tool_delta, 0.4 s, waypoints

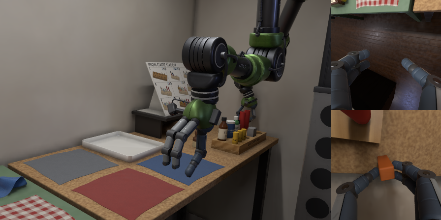R 483 356 1665, -14 99 6, -90 -15 40, 22, tips 0 -19 145, 12 19 146, -12 20 146. L 47 223 572, -32 86 -40, 54 52 67, 60, tips 0 39 145, 12 -38 146, -12 -38 146. Base. Camera 1226, 1 19 98, 100 -6 0

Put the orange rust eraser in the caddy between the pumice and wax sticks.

R509520379500500498485t500511496i500493498m500492498 L500500500500500500501t500500500i500500500m500500500
